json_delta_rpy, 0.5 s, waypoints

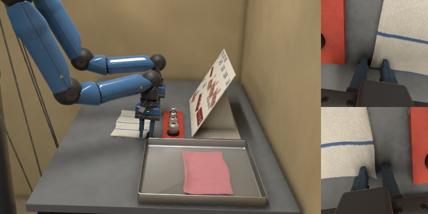R 483 -47 14, -8 2 -100, 97 -21 -8, 28. L 538 202 14, -8 2 -100, -98 21 8, 26. Base. Camera 331 -1535 711, 13 92 -36, 99 -13 1

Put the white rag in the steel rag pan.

{"right": {"position": {"x": -0.8, "y": -0.2, "z": -1.4}, "rotation": {"roll": 0.1, "pitch": 0.3, "yaw": 0.0}, "grip": 0.00}, "left": {"position": {"x": -0.9, "y": -0.1, "z": -1.2}, "rotation": {"roll": 0.0, "pitch": 0.3, "yaw": 0.0}, "grip": 0.00}, "base": {"forward": -0.1, "left": 0.0, "turn_left": 0.0}}
